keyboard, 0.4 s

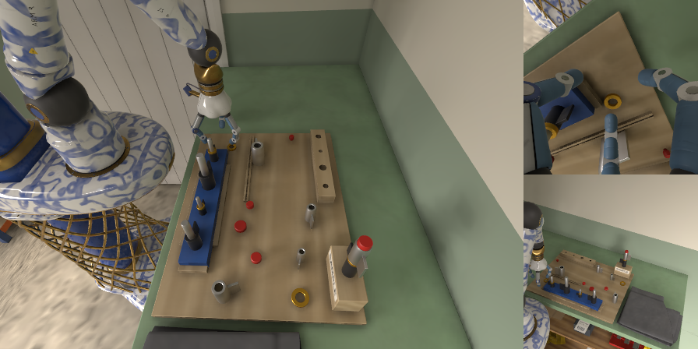R -144 501 581, -4 100 2, 89 2 46, 71, tips 0 -44 145, 38 22 145, -38 22 145. Base. Camera 1402, -3 76 65, 100 4 0

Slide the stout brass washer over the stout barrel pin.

> d28 f17 s15 k2 e24 l2 x22 thumb 0 5 -3 index -4 -2 -4 middle 4 -3 -4
